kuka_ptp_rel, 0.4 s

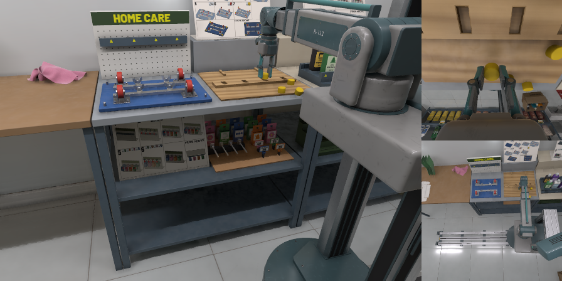R joints 90 91 56 56 0 -91 -4, 51 -573 873, 0 0 -100, -100 -7 0, 30. Torso joints 604. Base. Camera 583 512 1202, -23 -84 -49, -97 25 1

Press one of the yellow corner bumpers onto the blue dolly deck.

PTP_REL {A1 -10.95, A2 1.55, A3 -6.1, A4 -6.1, A5 0.22, A6 -1.54, A7 0.55}
GRIP(0.0)
